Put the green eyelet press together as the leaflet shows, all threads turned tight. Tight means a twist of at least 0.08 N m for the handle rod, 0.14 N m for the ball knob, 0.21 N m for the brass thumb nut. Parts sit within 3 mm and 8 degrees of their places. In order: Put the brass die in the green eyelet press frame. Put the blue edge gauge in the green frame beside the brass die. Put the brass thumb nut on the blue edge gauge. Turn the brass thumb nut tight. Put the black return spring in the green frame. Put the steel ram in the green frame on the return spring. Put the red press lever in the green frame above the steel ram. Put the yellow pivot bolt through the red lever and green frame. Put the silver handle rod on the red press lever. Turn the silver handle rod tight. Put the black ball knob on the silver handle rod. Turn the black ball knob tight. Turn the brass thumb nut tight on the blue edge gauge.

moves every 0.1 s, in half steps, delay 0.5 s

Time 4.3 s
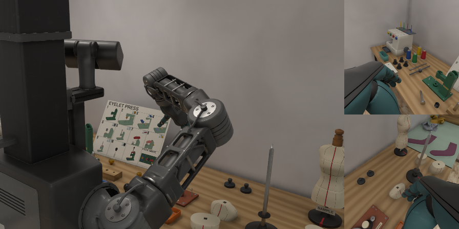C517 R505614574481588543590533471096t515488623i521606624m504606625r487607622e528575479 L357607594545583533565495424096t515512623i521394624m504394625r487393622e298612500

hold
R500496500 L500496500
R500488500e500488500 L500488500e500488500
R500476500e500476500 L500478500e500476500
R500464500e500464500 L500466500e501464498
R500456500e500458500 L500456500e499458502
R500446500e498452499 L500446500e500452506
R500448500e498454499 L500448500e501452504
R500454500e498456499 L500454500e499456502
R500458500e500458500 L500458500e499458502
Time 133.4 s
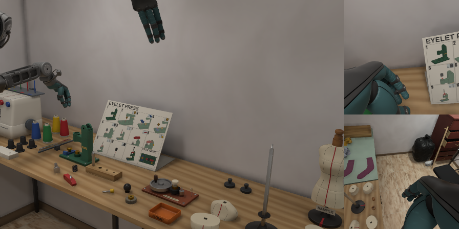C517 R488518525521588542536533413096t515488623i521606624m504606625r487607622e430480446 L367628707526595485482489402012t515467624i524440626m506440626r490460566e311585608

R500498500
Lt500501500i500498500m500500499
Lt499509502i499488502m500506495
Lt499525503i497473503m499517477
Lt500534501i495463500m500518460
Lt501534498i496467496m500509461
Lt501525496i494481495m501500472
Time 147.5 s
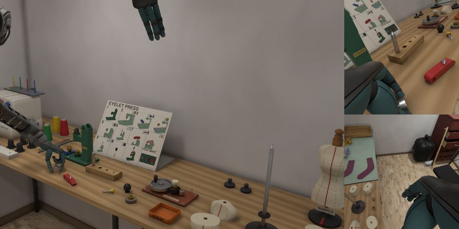C517 R488517525521588542536533413096t515488623i521606624m504606625r487607622e430477446 L367693654511594469407499464014t515475625i515434626m507456574r490460566e319589601

L493446521m500500497
L491446527m500500497r500500497
L488452532
L488462532m500500497r500499497
L489468528
L491472522m500500497r500499498
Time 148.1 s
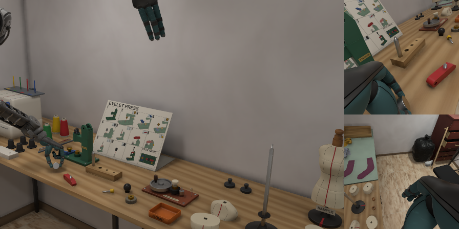C517 R488517525521588542536533413096t515488623i521606624m504606625r487607622e430477446 L367687656511594469407499464013t515474624i516435626m507456570r490460562e314587600

L494468519
L496464511m500499498r500499499
L498462506
L498476499
L500490500i502513496m500500499r500499499
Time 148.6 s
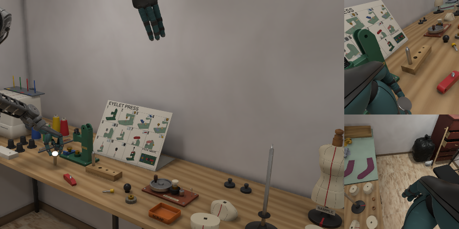C517 R488517525521588542536533413096t515488623i521606624m504606625r487607622e430477446 L364676663511594469407499464013t515474624i515435626m507456566r490459558e309583603

hold
hold
hold
hold
L501480504499492497500
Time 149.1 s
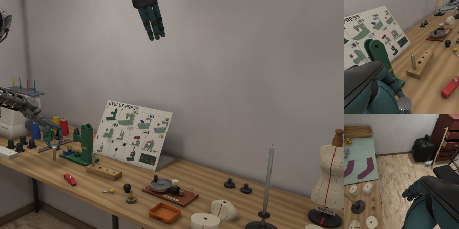C517 R488517525521588542536533413096t515488623i521606624m504606625r487607622e430477446 L363668666511594469407499464013t515474624i515435626m507455563r490458556e305579603

L503462509499480496500
L504454514500466494500
L505454516501458492500
L505456516499454491500
L507456517499454491500e472492464
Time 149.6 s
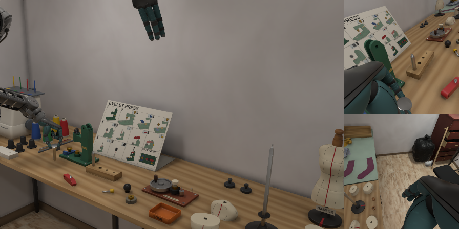C517 R488517525521588542536533413096t515488623i521606624m504606625r487607622e430477446 L363668666511594469407499464014t515474624i515435625m507455563r490457555e305579603

L508460515499454491500e474490464
L506462513499454491500
L506464513499454491500
L506464513501454492500
L506464513501452492500
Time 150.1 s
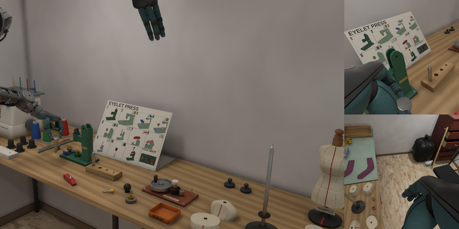C517 R488517525521588542536533413096t515488623i521606624m504606625r487607622e430477446 L365657670525593474422504438014t515474624i515435625m507455563r490457555e298578595

L507464511499452489500
L509464511499452489500
L507466511499454491500e562552432
L507468511499454491500e560542444
L506468513499452491500e556534455
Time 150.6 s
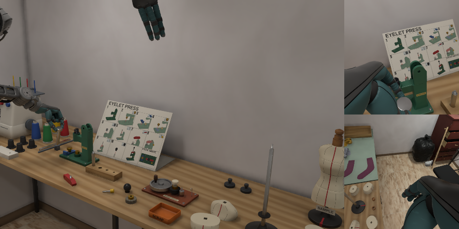C517 R488517525521588542536533413096t515488623i521606624m504606625r487607622e430478446 L367647674540591487454508412014t515474624i515435625m507455563r490457555e293576586

L508466515501452492500e560532464
L512466516501454492500e564532472
L513470519501454492500e566530483
L514474523499452491500e565528494
L517476526499452491500e565524506
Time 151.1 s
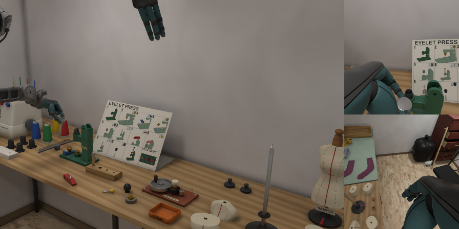C517 R488517525521588542536533413096t515488623i521606624m504606625r487607622e430478446 L369638677550587506495510401014t515474624i515435625m507455563r490457555e304587570

L520480529498452493500e562522518
L523484535500454494500e558518529
L524488537501454492500e554516540
L526492542501454492500e553512552
L526498542499456491500e558510554
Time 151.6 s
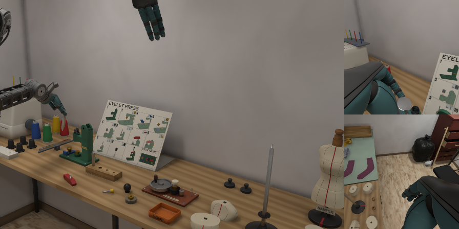C517 R488517525521588542536533413096t515488623i521606624m504606625r487607622e430478446 L372630682549583527538508408014t515474624i515435625m507455563r490457555e320595563

L519512531500468494500e551506537
L511526518501484498500
L503524505500494500500
L501508503
hold
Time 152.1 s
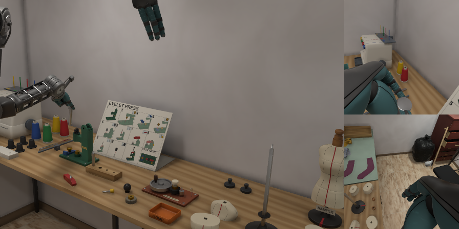C517 R488517525521588542536533413096t515488623i521606624m504606625r487607622e430478446 L379627693539579547575502434014t515474624i515435625m507455563r490457555e338600574

hold
L499502497506500494500e478498497
L499510497512500487500e462496494
L497524497512502489500e471496491
L501536498507502492500e488498492
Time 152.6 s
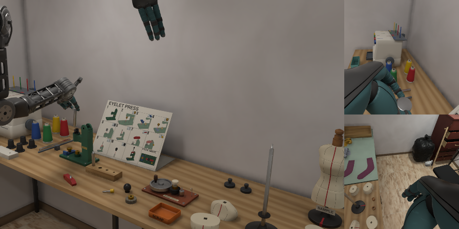C517 R488517525521588542536533413096t515488623i521606624m504606625r487607622e430478446 L381631697535578552583501444014t515474624i515435625m507455563r490457555e343600577

L503542499e486498504
L500544500e478496516
L497544501e474494523
L500544500e474494523
L501546498e477494526
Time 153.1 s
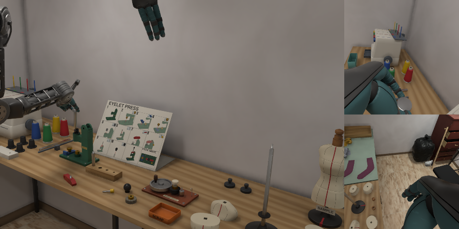C517 R488517525521588542536533413096t515488623i521606624m504606625r487607622e430477446 L380634697540572557582499443014t515474624i515435625m507455563r490457555e338599575

L500546500e479492527
L500542500e481490527
L498536499e483492526
L498524499e490496518
L500516500e498498508
